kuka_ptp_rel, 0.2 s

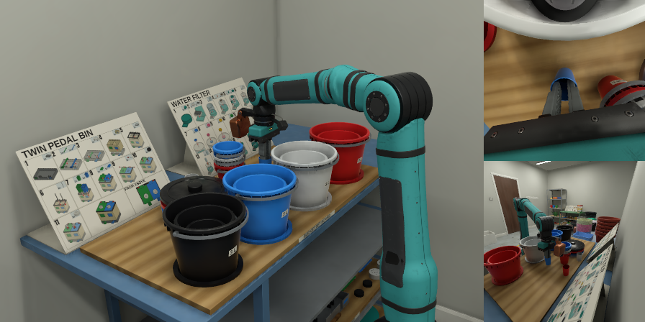R joints 23 4 100 0 77 -23, 640 -245 101, 0 0 -100, 0 100 0, 13. Camera -248 1043 722, 56 -74 -37, -80 -59 -4

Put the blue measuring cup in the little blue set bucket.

PTP_REL {A1 -0.36, A2 -0.27, A3 -4.65, A4 0.01, A5 4.93, A6 0.61}
GRIP(15.3)
